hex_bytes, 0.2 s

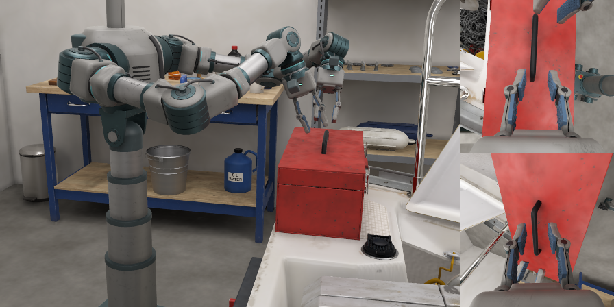R 218 317 1337, 40 91 -8, -89 41 18, 35. L 263 321 1447, -16 80 -58, -98 -6 20, 35. Base. Camera 1209, 0 29 96, 100 -1 0

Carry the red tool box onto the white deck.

9138ED690800800800A2C7398D664D800800800A22800800800
